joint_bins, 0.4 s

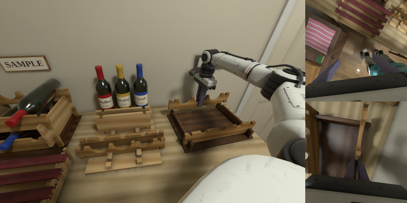R joints 84 81 -83 62 88 -91 -79, 396 -660 93, 0 0 -100, 87 -50 -1, 12. L joints -10 126 44 110 135 -103 42, 320 300 359, 0 0 -100, 0 -100 0, 128. Torso joints 387. Base. Head -43 34. Camera 135 -61 514, 61 -56 -56, -68 -73 0

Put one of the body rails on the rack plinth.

125 123 128 115 129 131 120 0 128 128 128 128 128 128 128 255 128 128 128 128 128 128
